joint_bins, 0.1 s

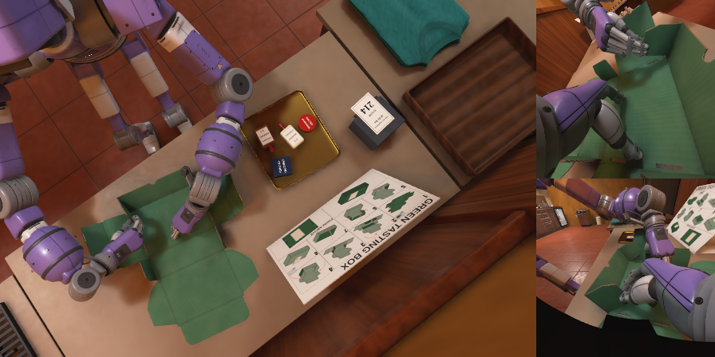R joints 94 24 -60 50 109 -99 -53, 502 -109 63, -59 5 -81, 4 100 3, 0, tips 17 49 124, 22 65 124, 8 60 130, -10 42 57. L joints 79 29 -52 87 68 -63 -27, 560 48 15, 1 -1 -100, -42 91 -2, 96, tips 15 9 123, 24 -106 124, 7 -109 124, -10 -40 66. Torso joints 334. Base. Camera 711 245 1179, -14 6 -99, 42 91 0

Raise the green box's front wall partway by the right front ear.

128 128 128 127 128 128 127 0 128 128 128 128 128 128 127 128 127 128 129 127 128 128 128 128 128 128 128 230 128 128 128 128 128 128 128 128 128 128 128 128 128 128 128 128
